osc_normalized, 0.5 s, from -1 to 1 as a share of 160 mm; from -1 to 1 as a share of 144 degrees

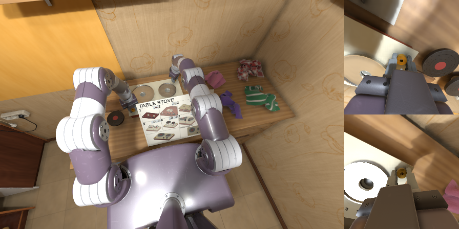R 689 -200 76, 25 0 -97, 61 -78 16, 27. L 501 133 70, 0 0 -100, -28 96 0, 27. Base. Camera 8 -15 827, 46 -11 -88, -23 -97 0

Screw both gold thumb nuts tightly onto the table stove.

[-0.001, 0.002, -0.002, 0.105, 0.003, -0.399, 0.67, 0.000, 0.000, 0.000, 0.000, 0.000, 0.000, 0.66, 0.000, 0.000, 0.000]
